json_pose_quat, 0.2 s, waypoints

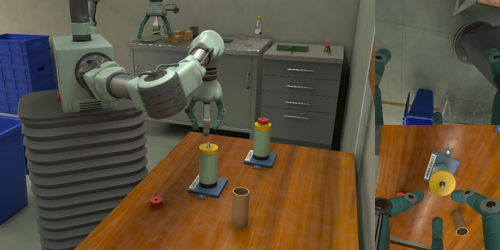R 324 -370 209, -1 0 -100, 65 -76 -1, 48, tips 0 -32 146, 28 16 147, -28 16 146. L 385 354 374, 0 0 -100, 0 -100 0, 142, tips 0 82 147, 71 -41 147, -71 -41 147. Base. Camera -90 -1370 635, 31 88 -36, 94 -34 -1
{"right": {"position": [0.324, -0.370, 0.209], "rotation": [0.003, -0.939, -0.345, 0.002], "gripper": 0.048, "thumb": [0.000, -0.032, 0.146], "index": [0.028, 0.016, 0.147], "middle": [-0.028, 0.016, 0.146]}, "left": {"position": [0.385, 0.354, 0.374], "rotation": [0.000, 1.000, 0.000, -0.002], "gripper": 0.142, "thumb": [0.000, 0.082, 0.147], "index": [0.071, -0.041, 0.147], "middle": [-0.071, -0.041, 0.147]}, "base": [0.000, 0.000, 0.000]}

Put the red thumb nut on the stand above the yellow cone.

{"right": {"position": [0.322, -0.370, 0.209], "rotation": [0.003, -0.939, -0.344, 0.001], "gripper": 0.049, "thumb": [0.000, -0.032, 0.147]}, "left": {"position": [0.383, 0.354, 0.375], "rotation": [0.000, 1.000, 0.000, -0.001]}, "base": [-0.011, 0.007, -0.080]}
